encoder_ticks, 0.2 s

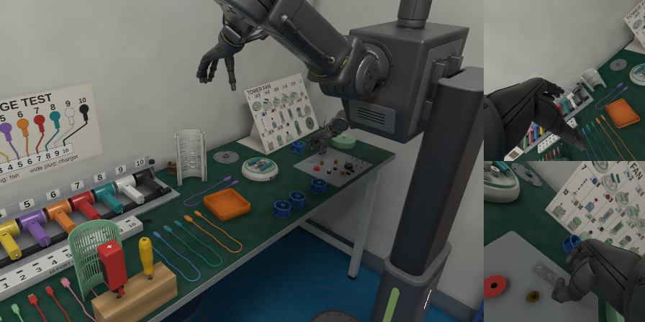R joints 6 42 -27 78 29 -34 23, 483 -362 840, 0 0 -100, 100 -3 0, 18, tips 13 18 90, 14 61 91, 5 36 63, -9 34 55, -18 33 50. L joints -6 123 15 138 83 -51 68, 415 254 1286, 0 0 -100, -100 0 0, 81, tips 13 10 103, 18 -89 104, 3 -90 105, -11 -90 102, -24 -88 86. Torso joints 914. Base. Camera -315 904 1582, 62 -62 -48, -70 -71 2
2119,2526,1740,2933,2373,1666,2314,18,13,18,90,14,61,91,5,36,63,-9,34,55,-18,33,50,1985,3452,2217,3622,2988,1470,2820,81,13,10,103,18,-89,104,3,-90,105,-11,-90,102,-24,-88,86,914,0,0,2048

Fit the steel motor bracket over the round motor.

2136,2488,1725,2854,2366,1713,2296,18,13,18,90,13,61,91,5,36,63,-9,34,55,-18,33,51,1984,3452,2217,3622,2988,1470,2820,81,13,10,103,18,-89,104,3,-90,105,-11,-90,102,-24,-88,86,914,0,0,2048
